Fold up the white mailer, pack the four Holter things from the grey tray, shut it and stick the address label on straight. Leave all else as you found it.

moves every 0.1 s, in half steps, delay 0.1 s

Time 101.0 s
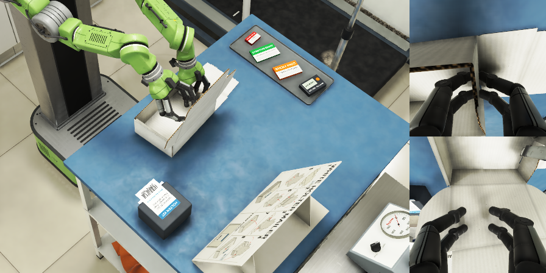C557 R513847490558577473552490585040t519472647i518528647m482528647r482472646e410816547 L522888533523595478570499571000t519506640i518493643m482494640r482508640e468832613

R567526450509500509500
R562538454509500509500r500499501
R551548459510498511500
R541548469509498509500
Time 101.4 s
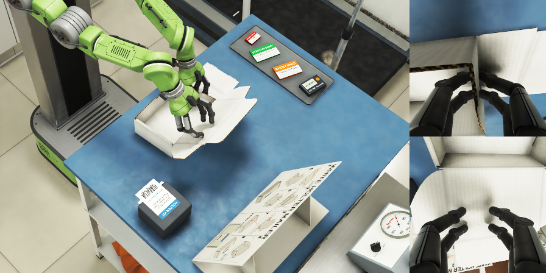C557 R526853480552583479553488584040t519472647i518528647m482528647r482473646e426810536 L522888533523595478570499571000t519506640i518493643m482494640r482508640e467832613

R523532482
R503508496
R470480512496502497500
R441460524494500492500t499499500
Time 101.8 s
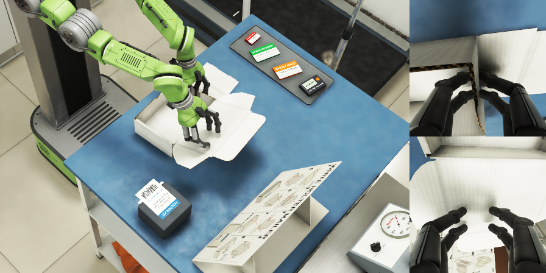C557 R529858477550585482553487584039t519473647i518528647m482528647r482472647e434806531 L522888533523595478570499571000t519506640i518493643m482494640r482508640e467832613

R423454524494498487500
R422456513497492484500
R423470488503482474500
R425484465508474465500
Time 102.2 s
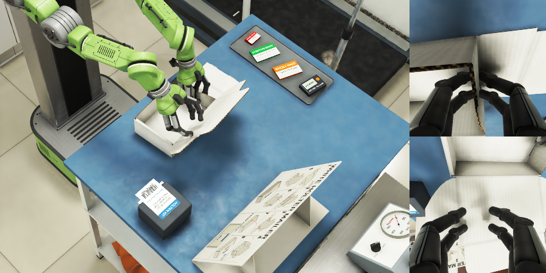C557 R514849481558579481549485586040t518472647i518528647m482528647r482472647e419812538 L522888533523595478570499571000t519506640i518493643m482494640r482508640e468832613

R424492453509470460500
R425492452509468458500
R429492454507470459500
R437492457507474463500
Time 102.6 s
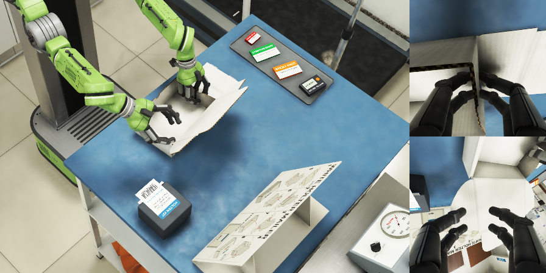C557 R499846472580560500523469592040t518472647i518528647m482528647r482472647e407817536 L522888533523595478570499571000t519506640i518493643m482494640r482508640e468832613

R457494472506482475500
R480496485502490486500
R495500498
hold
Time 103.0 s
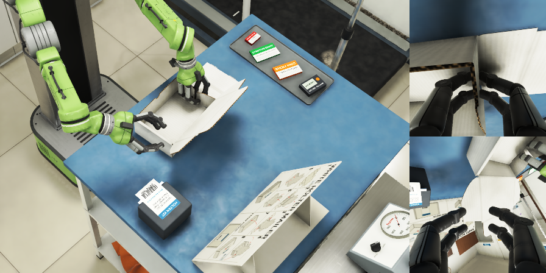C557 R492845467588546511508464593040t518472647i518528647m482528647r482472647e403818530 L522888533523595478570499571000t519507640i518494643m482494640r482508640e468832613

hold
hold
hold
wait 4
R524514486498498496500
